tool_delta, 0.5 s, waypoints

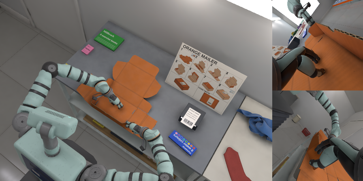R -15 1425 534, -26 91 31, -74 -39 54, 30, tips 12 18 104, 18 61 105, 3 60 105. L -108 1465 701, 4 100 4, -86 1 51, 29, tips 11 -20 104, 17 -63 105, 3 -60 105. Base. Camera 2300, 1 87 48, 100 -1 0

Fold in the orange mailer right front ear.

R486551520523517504501t500500500i500500500m500501501 L502502511500501499501t503505501i501506500m500500500 B500500500
